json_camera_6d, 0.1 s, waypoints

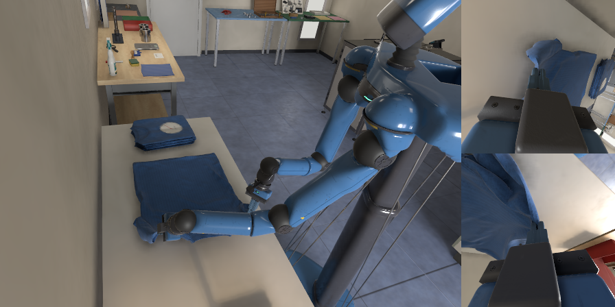R 89 249 1259, -30 89 34, 84 42 -35, 2. L -267 299 1134, -54 35 77, -14 -94 32, 3. Base. Camera 1061, 10 -79 -60
{"right": {"position": [0.089, 0.249, 1.259], "rotation": [0.456, -0.177, 0.872, 0.837, 0.420, -0.352], "gripper": 0.002}, "left": {"position": [-0.267, 0.299, 1.134], "rotation": [-0.830, -0.062, -0.555, -0.145, -0.936, 0.321], "gripper": 0.003}, "base": [0.000, 0.000, 0.000]}

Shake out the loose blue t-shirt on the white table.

{"right": {"position": [0.099, 0.285, 1.244], "rotation": [0.457, -0.170, 0.873, 0.857, 0.347, -0.381], "gripper": 0.001}, "left": {"position": [-0.258, 0.336, 1.119], "rotation": [-0.833, -0.062, -0.550, -0.164, -0.922, 0.352], "gripper": 0.000}, "base": [0.000, 0.000, 0.000]}
